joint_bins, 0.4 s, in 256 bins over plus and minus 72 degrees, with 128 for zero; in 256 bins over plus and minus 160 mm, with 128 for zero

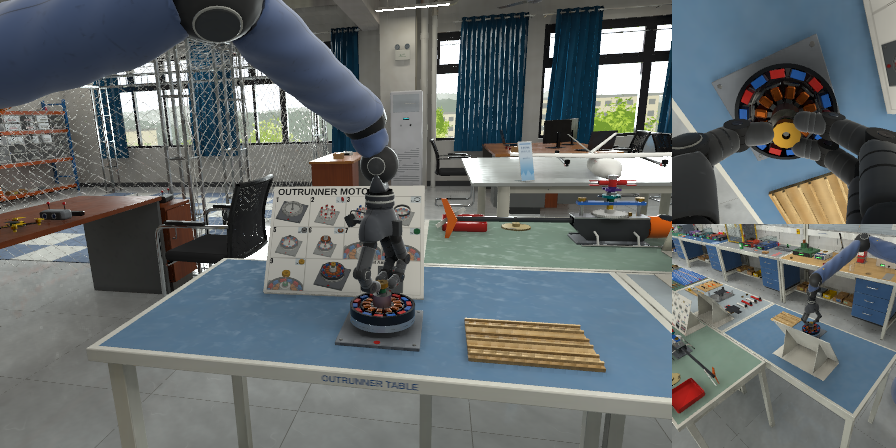R joints 60 126 -92 84 -65 19 115, 41 -1054 85, 0 0 -100, 47 -88 0, 18, tips 0 -21 158, 15 19 159, -15 19 159. Torso joints 656. Base. Camera -763 -633 441, 90 -36 -23, -38 -92 -4

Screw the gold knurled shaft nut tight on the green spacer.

140 128 128 126 117 121 200 5 128 128 128 128 128 128 128 128 128 128 128 128 128
